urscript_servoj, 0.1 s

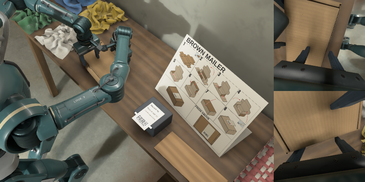R joints 88 13 -93 57 -81 74 49, 592 -28 52, 4 27 -96, 10 96 27, 100. L joints 102 18 -105 91 100 -77 -27, 473 36 81, 4 -1 -100, -99 12 -4, 62. Torso joints 311. Base. Camera 8 -779 1094, 40 43 -81, 73 -68 0
servoj([1.5285, 0.2231, -1.6149, 0.9975, -1.4059, 1.2909, 0.8490]) # right
rq_move(24) # right
servoj([1.7821, 0.3205, -1.8403, 1.5841, 1.7428, -1.3453, -0.4700]) # left
rq_move(110) # left
set_torso([0.311])
set_base([0.000, 0.000, 0.0000])

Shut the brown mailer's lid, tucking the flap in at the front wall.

servoj([1.5391, 0.1660, -1.6028, 0.8580, -1.3916, 1.3231, 0.7681]) # right
rq_move(94) # right
servoj([1.7586, 0.3039, -1.8457, 1.5484, 1.7560, -1.3595, -0.4924]) # left
